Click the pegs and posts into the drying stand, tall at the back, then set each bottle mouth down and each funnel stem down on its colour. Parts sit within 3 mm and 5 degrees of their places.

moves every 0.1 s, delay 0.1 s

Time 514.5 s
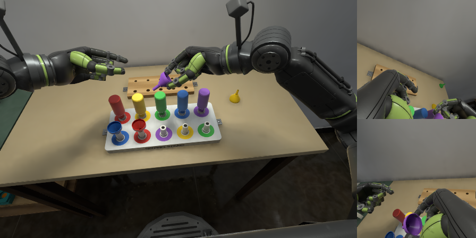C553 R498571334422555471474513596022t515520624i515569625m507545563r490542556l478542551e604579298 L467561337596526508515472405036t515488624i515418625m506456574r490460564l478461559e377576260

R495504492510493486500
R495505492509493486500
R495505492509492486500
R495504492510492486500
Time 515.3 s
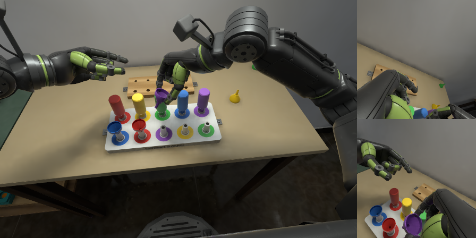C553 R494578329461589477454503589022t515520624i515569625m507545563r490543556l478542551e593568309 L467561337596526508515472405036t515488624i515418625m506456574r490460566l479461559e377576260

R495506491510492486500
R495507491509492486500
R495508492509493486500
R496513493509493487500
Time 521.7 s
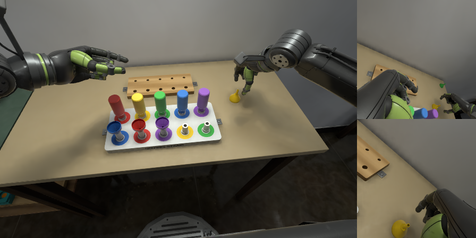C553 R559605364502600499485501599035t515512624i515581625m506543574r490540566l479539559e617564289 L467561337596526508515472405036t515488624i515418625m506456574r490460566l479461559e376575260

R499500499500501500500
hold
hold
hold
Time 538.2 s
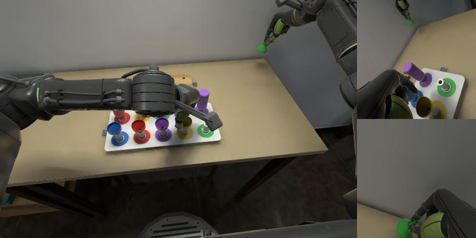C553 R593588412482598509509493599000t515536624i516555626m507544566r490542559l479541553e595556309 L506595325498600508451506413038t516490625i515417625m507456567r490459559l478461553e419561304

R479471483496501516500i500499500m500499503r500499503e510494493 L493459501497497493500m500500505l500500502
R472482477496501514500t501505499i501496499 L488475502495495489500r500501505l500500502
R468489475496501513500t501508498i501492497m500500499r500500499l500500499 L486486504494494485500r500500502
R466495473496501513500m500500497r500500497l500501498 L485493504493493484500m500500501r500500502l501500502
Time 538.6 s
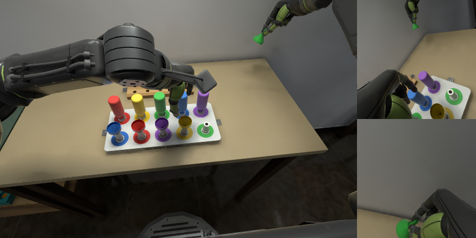C553 R582577404460592504511500599000t516537624i516555626m507543569r490541562l478540556e600553306 L503580326511599502457507410040t515491624i515416625m507457573r490460565l478461557e414553304

R466494473497501513500t501506499i501493498 L485492504494493484500l501500502
R467495473497501513500t501507498i501494498m500500497r499501498l500501498 L485492504494493484500
R467495473497500513500t501508498i501493498m500501498r499501498 L485493504493493485500l500500502
R466495473497500512500t501506498i501495498 L485493504493493485500
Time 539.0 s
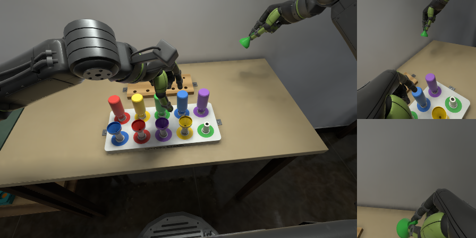C553 R567575393444583502513507599000t516537624i516555625m507544566r490542559l478541553e608558300 L498577328535594495469507405040t515491624i515416625m507457574r490460566l479461559e403560297

R467494474497501512500t501504499i501496499m500501500r500501500l501500500 L486493503494493484500
R467495474496501513500t500503499i500497499m500500502r500500502l501499501e509505490 L486493503494493484500
R467494474497500513500t500502499i500498499m500499503r500499503l501499502e508504491 L485493503493493485500
R467494474497500512500i500498499m500499504r500499503l500499503e506506492 L485493503493493485500
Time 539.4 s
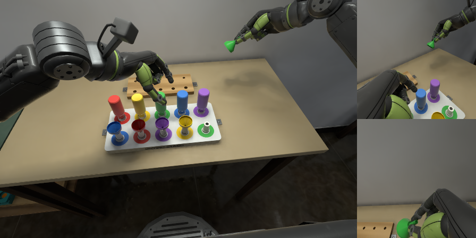C553 R552572382430571500513513598000t516536624i516555626m507544566r490542559l479541553e613561295 L493573330557582491480503402040t515491624i515416625m507457574r490460566l478461560e394566289

R466495473497500512500t500502500r500499503e505505493 L486493504494492484500
R467495473497500512500t501505499i501496499m500500502 L486494503494493484500
R467494473497501512500t501508498i501492498m500500499r500500499l501500499 L486494503493493484500
R467495474497501512500m500500497r500500497l501501498 L486494503493493485500
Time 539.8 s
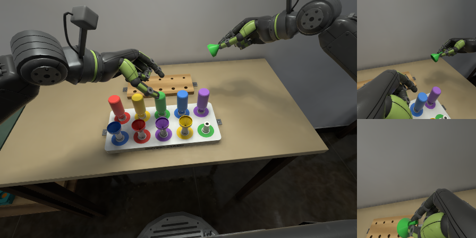C553 R536570371418557498511519598000t515537624i516555625m507544570r490541562l478540556e615563291 L487570332576565491491496400040t515491624i515416625m507457574r490460566l478461560e388571281

R467495474497500512500t501506498i501494498 L486494503494493485500
R467495474497500512500t501504499i501496499m500501498r500501498 L487494503494493484500
R466495473497500513500t501503499i501497499m500501500r500501500 L487494502493493484500
R466495473497500513500i500498499m500500502r500500501l500499501 L487494502493493484500
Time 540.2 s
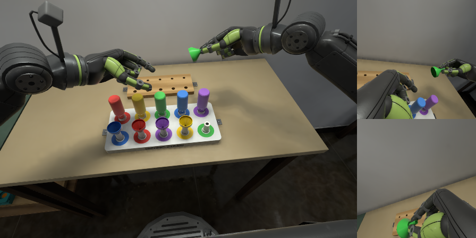C553 R521568361409541498509525597000t516537624i516555626m507544567r490541559l479541554e616567290 L482567334590544494500487401040t515491624i515416625m507457574r490460566l478461560e383576273

R467495473496501512500t500502499r500500502l500499502 L487494502494493484500
R467495473496501512500i500498499m500499503r500499503 L488494503494493485500
R467495473497500512500t500502500l501500502 L488494503493493485500
R466495473497500512500t501506499i501495499e485519508 L488494502493493484500
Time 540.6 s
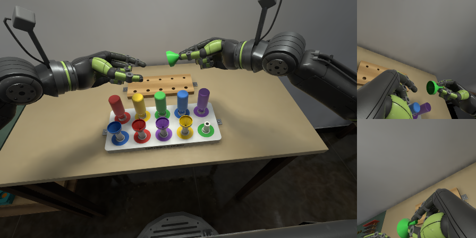C553 R506566349403523498505530595000t515536624i516555625m507543569r490541562l478540556e613572291 L477564336598522501506476403040t515491624i515416625m507457574r490460566l478461560e380579265

R469495475497500512500t501509498i501492498m500501498r500501498l500500499e482520508 L489494501494493486500
R473496478497500510500t501508498m500500497r500500497l500500498e481523507 L491495501496494489500
R482497484498501507500t501505499i501494498e484518505 L495497501497497492500
R493498493t500504499i501495498m500500499r500501498l500501499 L499498500
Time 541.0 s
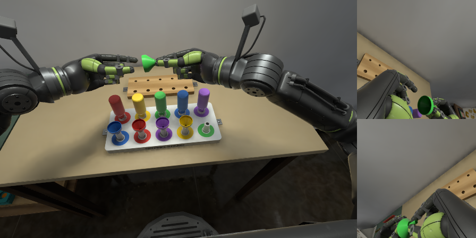C553 R492563340400507498500534594000t516537625i516555626m507544568r490541560l478540555e605581295 L472561337600503509510467406040t515491624i515416625m507457574r490460566l478461560e378581259

Rt500503499i500496499r500501500
Ri500498499m500500502r500500501l501500501
Rt500503499r500499502l501499502
R500499499t500502499m500500503r500499503
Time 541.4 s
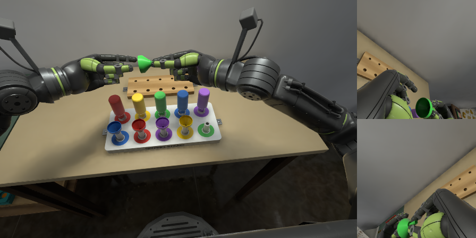C553 R491563339400506499501535594000t515536625i516555626m507544568r490541560l479540555e604583295 L472561337600501509509466407040t515491624i515416625m507457574r490460566l478461560e378581258

Rl500499502
Ri500498500m499500502 L501499499
Rr500500501
Rt501505499i501496499 L501499499500499500500
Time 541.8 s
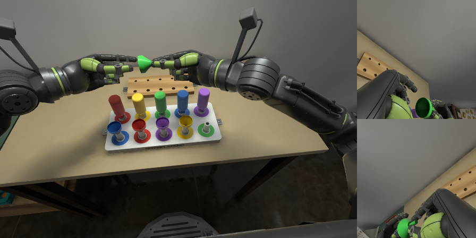C553 R491563339400506499501535594000t515536624i516556626m506544571r490540563l479539557e604583295 L472561337600501509509466407040t515491624i515416625m507457574r490460566l478461560e378581259

Rt501503500
Ri501497499
Rt500502499i500498499
Rt500502499 L501501497500497497500
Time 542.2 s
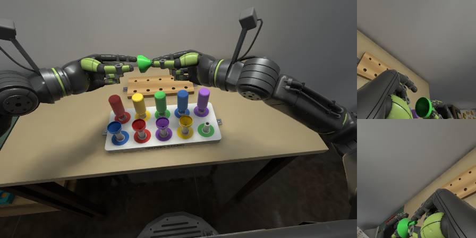C553 R491563339400506498501535594000t515536625i517555626m506544571r490540563l479539557e603583295 L472561337599501510510466407040t515491624i515416625m507457574r490460566l478461560e378581259

L500503494501494495500
Rm500500501r500500501l500500501 L500503493501493494500
L500503494501494495500
Rt500504499 L501501496501496497500
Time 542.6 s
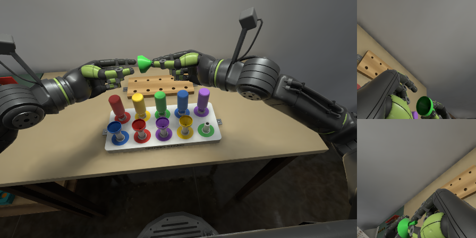C553 R491563339400506498501535594000t515536624i516555626m506544572r490540564l478539558e603583296 L472562336598494518515465407040t515491624i515416625m507457574r490460566l478461560e379585255

Ri500497499m500500499r500500499l501500499
L501499499500500499500
Rt501503499
hold
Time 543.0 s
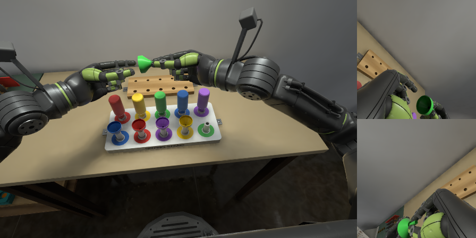C553 R491563339400506498501535594000t515536624i516555626m506544571r490540563l479539557e603583295 L472562335597491521517466408040t515491624i515416625m507457574r490460566l478461560e380588254

L501499500500501501500t500496500i500505500
Rt501504499 L505500503500507501500
Rt501505499i501495499m500500499r499501499l500501499 L508500507500512500500t500496500i500505500
Rt501506499m500500498r499501498 L509499507500508500500t500496500i500505500e499488513
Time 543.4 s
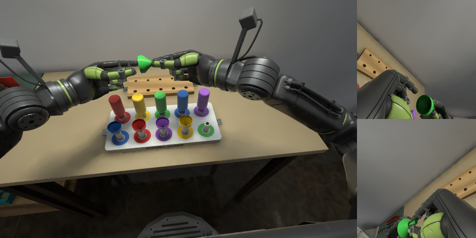C553 R491563339400506498501535594000t515536624i516555626m506544571r490540563l479539557e603583296 L474563336599492514510465407034t515488625i515420625m507457574r490460566l478461560e379586256

Rm500500497l500501498 L509498503i500505500
Rt500504499 L509498499t500496500i500505500
Rt500503499i500496499m501500500 L507498498t500496500i500505500
Rt500502499i500497499r500500501l500500501 Lt500496500i500505500
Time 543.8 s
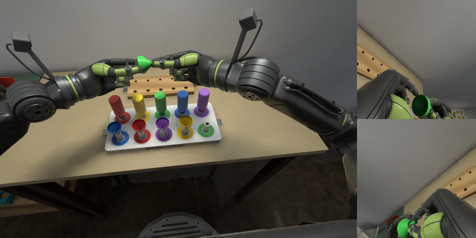C553 R491563339400506498501535594000t515537625i516555626m506544568r490541561l479540555e603583295 L477563337599492509506465406028t515484625i515426625m507457574r490460566l478461560e380584260

Rm500500502 Lt500496500i500505500
Ri500498499r500500502l500499502 Lt500496500i500505500
Rm500500502 Lt500498500i500502500
Rt500502500m500500502 L501499499t500494499i501506499m500500498r500500498l501499498
Rr500499501l501500501 Lt500491499i501509498m500500497r500500497
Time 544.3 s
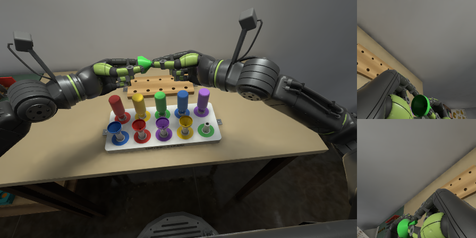C553 R491563339400506498501535594000t515536624i516555626m506544570r490541563l478539557e603583295 L478562338599492509506465406023t515481625i515429626m507457574r490460566l478461560e381585260

Lm500500497l501499497
Rm500500501 Lt500490499i501510498m500500497r500500497l501500497
Ri500499500 Li501510498m500500497r500500497
R500500499t500501500 L500500499m500500497l500500498
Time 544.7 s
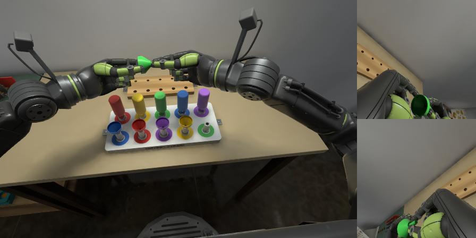C553 R491563339400506498501535594000t515536625i516555626m506544572r490540564l479539558e604583295 L478562338599492509506465406022t515480625i515430626m507457570r490460562l479460556e381585261

R502501499t500499500i500501500m500500499 L500501499501501500500t501491498m500500497r500500497l500500498
R514500500t500496500i500503500 L499501498502502503500
R528499502501499498500t500494500i499505500 L498501497502503506500m500500497r500499497l500499498
R536498504504497492500t500485499i499516499m500500501r500500501 L505502496504505511500
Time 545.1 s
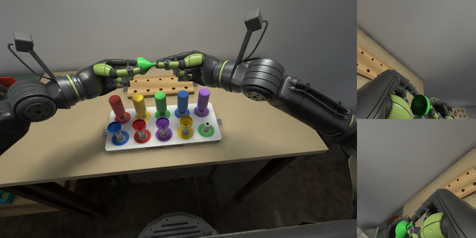C553 R495564339400507498501535594002t515534625i516557626m506544572r490540564l479539558e606582293 L478563337600495507505467406022t515480624i515430625m507457567r490460559l479460554e380584260

R538497505505496486500t500478499i499524499m500500502l500500501 L513503496506506514500
R535496505506495483500r500500502 L517503497506507515500m500499498r500499498l500499498
R531496504506495483500t500489500i500512500l500500501 L518503497506507516500
R529496503506495483500m500500501 L518503497506507516500
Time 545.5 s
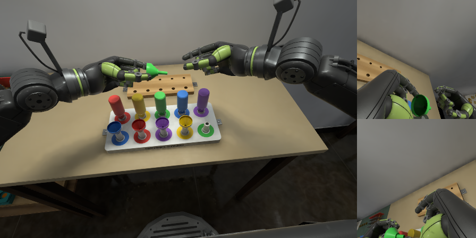C553 R511563341404528493501528596034t515513624i515580625m506544573r490540565l479539559e618569286 L483566336599515498502476403022t515480624i515430625m507456564r490458557l478459552e381581266

R529496502506494482500 L518503496506507515500m500499499r500499499
R528496502506494482500 L518503496505507515500
R528496503507494483500 L518503496505507516500
R528497503507494483500 L518503496506507516500
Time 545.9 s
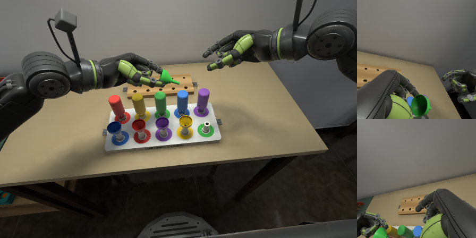C553 R525563342416552488498520598037t515511625i515582625m506544574r490540566l478539559e622561282 L491569334592539490496484401023t515480624i515430625m507455563r490458556l478458551e386578275

R528497502506494482500 L518504496506507515500
R527497502506494482500 L518504496506507515500
R526497503506495483500 L518503496506507516500
R522497502505496485500 L518503495506507516500
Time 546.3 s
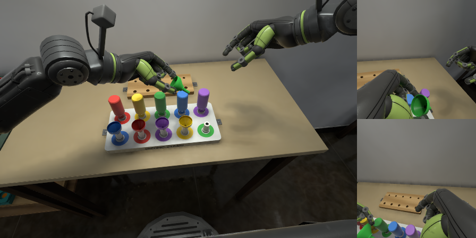C553 R538563343434573486493513599037t515511625i515582625m506544574r490540566l478539559e624557280 L498572333578560485488491401023t515480624i515430625m507455563r490458556l478458551e393573285

R517497501504496488500 L519504495506507515500
R509498500502498494500 L518504496506507515500
L518504496506507515500
L519504495506507515500e524480519
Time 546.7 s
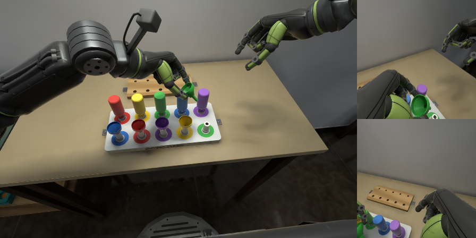C553 R545563344445582487490510599037t515511625i515582625m506544574r490540566l478539559e624555280 L506574331560578483478496402023t515480624i515430625m507455563r490458556l478458551e402567295

L519504495506507515500
L518504495506507515500
L518504495506507515500
L519504495506507516500
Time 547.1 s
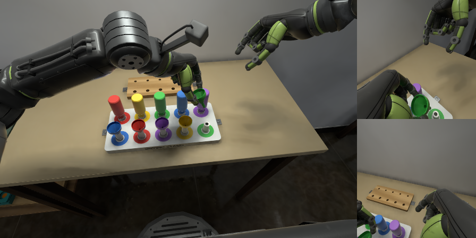C553 R545563344445582487490510599037t515511625i515582625m506544574r490540566l478539559e624555280 L514577329538591485469498405023t515480624i515430625m507455563r490458556l478458551e413558303

L519505494506507515500t499491499
L517507495506507514500
L514510495506506514500
L510516495505506513500
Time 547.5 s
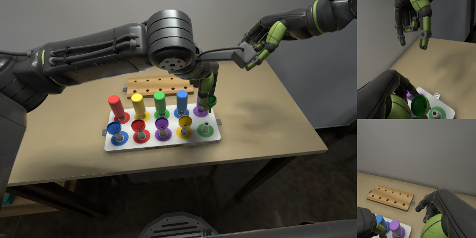C553 R545563344445582487490510599037t515511625i515582625m506544574r490540566l478539559e623555280 L521581328515598491459498409023t514481625i515430625m507455563r490458556l478458551e427551308

L505522496504505511500
L502523497504504509500
L501521497503504507500
L500512498502502504500
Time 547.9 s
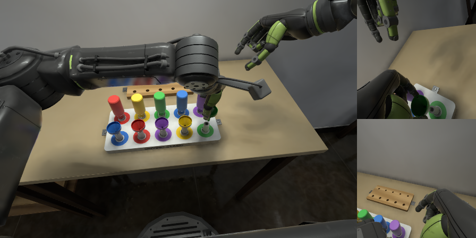C553 R545563344445582487490510599037t515511625i515582625m506544574r490540566l478539559e623555281 L523591327498600497453496412023t514481625i515430625m507455563r490458556l478458551e435550309

hold
Lt501490498
hold
hold
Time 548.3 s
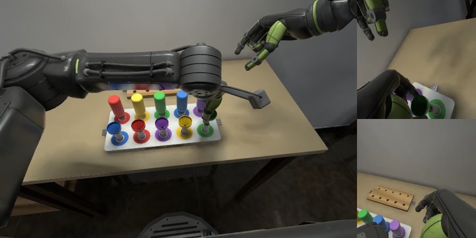C553 R544563344445582487490510599037t515511625i515582625m506544574r490540566l478539559e623555281 L523593327496600498452496412023t514480624i515430625m507455563r490458556l478458551e436551310

hold
L499499499
R499500499 L498499499
hold
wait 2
